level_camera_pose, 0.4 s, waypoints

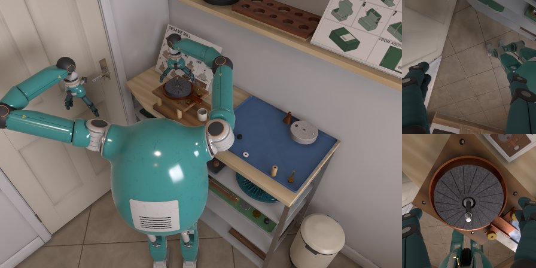R -124 1012 1344, 1 100 2, 100 -1 1, 126, tips 0 -86 139, 12 86 140, -12 85 140. L -539 959 1061, 1 100 0, 93 -1 -37, 126, tips 0 75 145, 12 -74 147, -12 -74 147. Base. Camera 1198, 0 73 69, 100 0 0
R469753586501600502600499501126t500500500i500500500m500500500 L365740515501600500593499463126t500500500i500500500m500500500 B500500500

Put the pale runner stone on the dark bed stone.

R476743583502600501600498501126t500516507i500484507m500486507 L365740515500600500593500464126
